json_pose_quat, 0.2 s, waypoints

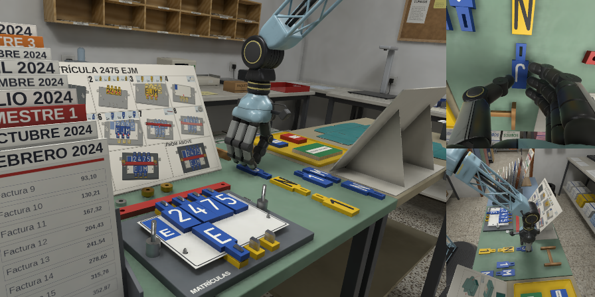R 844 -29 41, 0 0 -100, -25 97 0, 24, tips 0 -24 176, 30 23 178, 0 23 178, -30 22 178. Base. Camera 97 511 335, 82 -49 -29, -49 -87 9
{"arm": {"position": [0.844, -0.029, 0.041], "rotation": [0.001, 0.123, -0.992, 0.000], "gripper": 0.024, "thumb": [0.000, -0.024, 0.176], "index": [0.030, 0.023, 0.178], "middle": [0.000, 0.023, 0.178], "ring": [-0.030, 0.022, 0.178]}, "base": [0.000, 0.000, 0.000]}

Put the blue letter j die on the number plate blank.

{"arm": {"position": [0.844, -0.029, 0.033], "rotation": [-0.004, 0.118, -0.993, 0.001], "gripper": 0.021, "thumb": [0.000, -0.022, 0.176], "index": [0.030, 0.021, 0.178], "middle": [0.000, 0.021, 0.178], "ring": [-0.030, 0.019, 0.178]}}
